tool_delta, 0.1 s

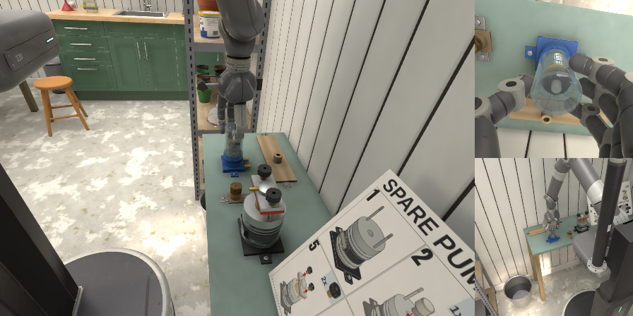R 12 355 624, 0 100 0, -22 0 97, 49, tips 0 -34 176, 30 25 176, 0 38 178, -30 25 176. Base. Camera 481, 3 59 81, 100 -6 0

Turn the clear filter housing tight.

R500501500500500552485t500513497i500499500m500484497r500499500 B500500500
